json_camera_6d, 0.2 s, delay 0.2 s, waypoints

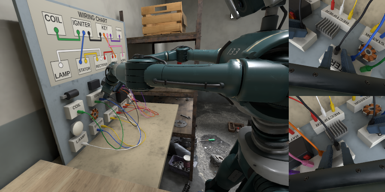R -180 -41 917, -58 80 14, -32 -6 -95, 22. L -214 -3 815, -40 57 71, -25 68 -69, 22. Base. Camera 471, -6 -94 -32
{"right": {"position": [-0.180, -0.041, 0.917], "rotation": [0.753, 0.591, -0.290, -0.315, -0.064, -0.947], "gripper": 0.022}, "left": {"position": [-0.214, -0.003, 0.815], "rotation": [0.880, 0.457, 0.129, -0.252, 0.680, -0.688], "gripper": 0.022}, "base": [0.000, 0.000, 0.000]}

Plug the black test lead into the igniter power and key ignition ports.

{"right": {"position": [-0.131, -0.069, 0.905], "rotation": [0.750, 0.595, -0.289, -0.313, -0.066, -0.947], "gripper": 0.036}, "left": {"position": [-0.174, -0.022, 0.779], "rotation": [0.881, 0.454, 0.129, -0.249, 0.680, -0.690], "gripper": 0.037}, "base": [0.000, 0.000, 0.000]}
